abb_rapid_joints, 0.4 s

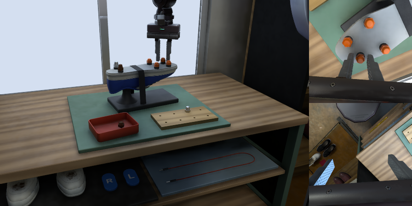R joints 154 14 -113 125 -46 47 -153, 307 5 379, 0 0 -100, 0 100 0, 110. L joints -54 118 27 87 -61 17 114, 466 478 165, 0 0 -100, -5 100 0, 26. Torso joints 799. Base. Camera -504 235 406, 89 25 -39, 28 -96 1
T_ROB_R: MoveAbsJ [153.6,13.5,-112.7,124.6,-46.0,46.8,-152.6], vmax, fine, tool0;
T_ROB_R: g_MoveTo 110.0;
T_ROB_L: MoveAbsJ [-53.7,117.6,27.5,87.4,-61.1,17.0,113.6], vmax, fine, tool0;
T_ROB_L: g_MoveTo 26.0;
Set_torso [799.3];
Set_base [0.0,0.0,0.0];

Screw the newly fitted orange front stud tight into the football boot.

T_ROB_R: MoveAbsJ [153.7,13.6,-112.6,124.5,-46.1,46.9,-152.7], vmax, fine, tool0;
T_ROB_L: MoveAbsJ [-54.1,117.2,28.5,87.2,-61.9,16.8,134.5], vmax, fine, tool0;
T_ROB_L: g_MoveTo 0.0;
Set_torso [798.5];
Set_base [-0.1,0.0,0.0];
